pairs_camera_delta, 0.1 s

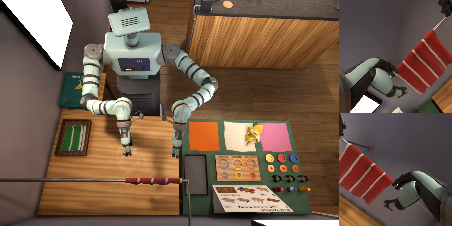R -187 170 869, 6 72 69, -3 69 -72, 41, tips 13 12 104, 18 66 106, 3 66 105. L 25 182 878, -6 72 69, 4 -69 72, 41, tips 12 -12 104, 18 -66 105, 3 -66 106. Base. Camera 1495, 4 -37 -93

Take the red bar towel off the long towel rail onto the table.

R: position x=-2 y=+18 z=-35 rotation rx=-1.4 ry=-0.9 rz=-0.8 grip=+1 thumb thumb_x=+0 thumb_y=+1 thumb_z=+0 index index_x=+0 index_y=-1 index_z=+0 middle middle_x=+0 middle_y=+0 middle_z=+0 | L: position x=+1 y=+14 z=-33 rotation rx=-2.0 ry=-1.0 rz=-1.6 grip=+1 thumb thumb_x=+0 thumb_y=+0 thumb_z=+0 index index_x=+0 index_y=+0 index_z=+0 middle middle_x=+0 middle_y=+0 middle_z=+0 | base forward=+0 left=+0 turn_left=+0.0
